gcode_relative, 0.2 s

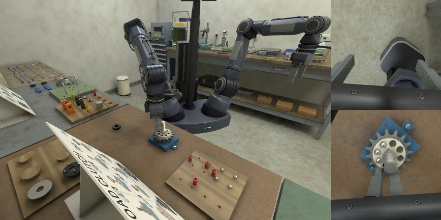R 353 -260 80, 0 1 -100, 99 -10 0, 10. L 272 420 221, 0 0 -100, 48 -88 0, 110. Base. Camera 893 -303 464, -86 13 -49, 15 99 -1

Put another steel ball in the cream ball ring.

T1 G91 G1 X-0.5 Y0.4 Z-7.6 A0.0 B0.0 C0.0 S7.4
